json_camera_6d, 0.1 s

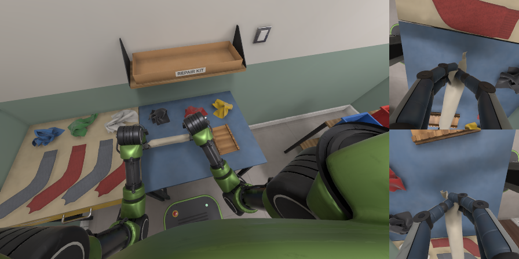R -12 35 769, 0 52 85, 22 83 -51, 0, tips 0 -7 145, 12 -3 145, -12 7 149. L -256 83 738, 0 53 85, -31 -81 50, 0, tips 0 7 145, 12 -2 145, -12 -6 148. Base. Camera 1604, 0 -52 -85
{"right": {"position": [-0.012, 0.035, 0.769], "rotation": [0.976, -0.184, 0.113, 0.216, 0.832, -0.511], "gripper": 0.000, "thumb": [0.000, -0.007, 0.145], "index": [0.012, -0.003, 0.145], "middle": [-0.012, 0.007, 0.149]}, "left": {"position": [-0.256, 0.083, 0.738], "rotation": [-0.951, 0.264, -0.161, -0.309, -0.807, 0.504], "gripper": 0.000, "thumb": [0.000, 0.007, 0.145], "index": [0.012, -0.002, 0.145], "middle": [-0.012, -0.006, 0.148]}, "base": [0.000, 0.000, 0.000]}

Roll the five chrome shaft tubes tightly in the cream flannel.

{"right": {"position": [-0.007, 0.059, 0.777], "rotation": [0.977, -0.182, 0.113, 0.214, 0.833, -0.510], "gripper": 0.000, "thumb": [0.000, 0.019, 0.130], "index": [0.012, -0.017, 0.136], "middle": [-0.012, -0.019, 0.136]}, "left": {"position": [-0.252, 0.108, 0.746], "rotation": [-0.951, 0.264, -0.161, -0.309, -0.807, 0.503], "gripper": 0.000, "thumb": [0.000, -0.018, 0.130], "index": [0.012, 0.015, 0.136], "middle": [-0.012, 0.018, 0.135]}, "base": [0.000, 0.000, 0.000]}
